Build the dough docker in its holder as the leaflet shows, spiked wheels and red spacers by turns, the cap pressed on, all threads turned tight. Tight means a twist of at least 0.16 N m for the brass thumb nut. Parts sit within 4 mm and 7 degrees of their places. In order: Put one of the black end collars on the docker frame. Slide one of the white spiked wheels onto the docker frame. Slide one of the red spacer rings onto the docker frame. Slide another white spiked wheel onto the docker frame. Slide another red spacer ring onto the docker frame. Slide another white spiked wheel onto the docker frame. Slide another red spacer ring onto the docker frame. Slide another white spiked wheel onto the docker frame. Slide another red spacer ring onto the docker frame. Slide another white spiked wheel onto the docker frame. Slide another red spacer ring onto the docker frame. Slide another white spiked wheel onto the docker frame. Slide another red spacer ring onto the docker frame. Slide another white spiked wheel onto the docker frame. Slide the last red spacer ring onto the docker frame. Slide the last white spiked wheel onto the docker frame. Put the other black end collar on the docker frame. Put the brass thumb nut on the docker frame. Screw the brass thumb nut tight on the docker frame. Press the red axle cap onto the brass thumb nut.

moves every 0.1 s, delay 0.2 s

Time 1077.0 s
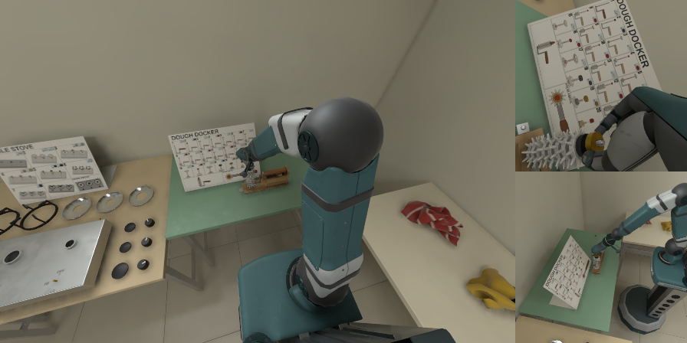C550 R487645385514598511443499582013t514526624i515564625m507544571e524534297 E490550

R507499501492544531500m500500497
R507500499498543534500
R507502497502540536500t504516496m500500497
R507503496507535537500
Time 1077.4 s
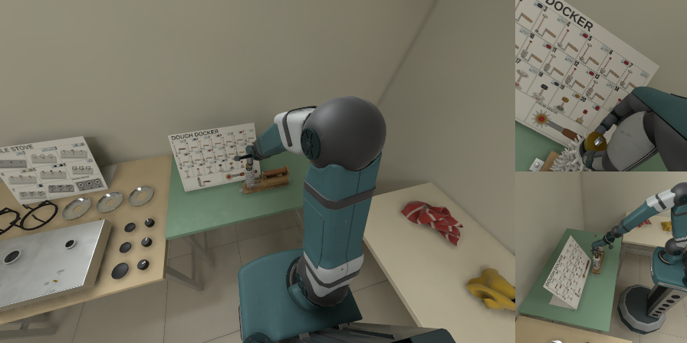C550 R488645386472596501502499600013t514526624i515564625m507544567e526534297 E490550

R506504495511529536500m500500497
R505504496512520530500
R503503497510513523500
R502501498506507513500
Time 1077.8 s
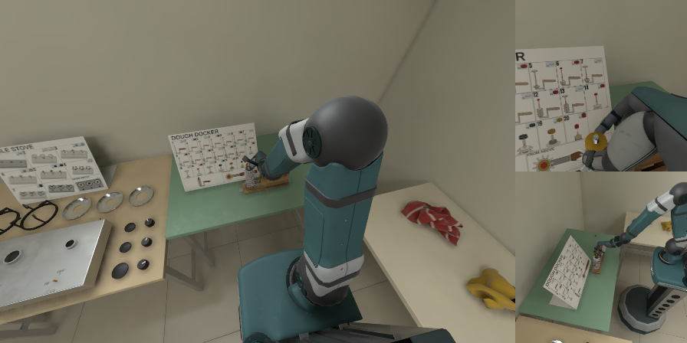C550 R489645385436570531543500590013t514526624i515565625m507544564e526535300 E490550

R501500499503502505500m499501499
hold
hold
R499499501496496492500t503512497i502489497
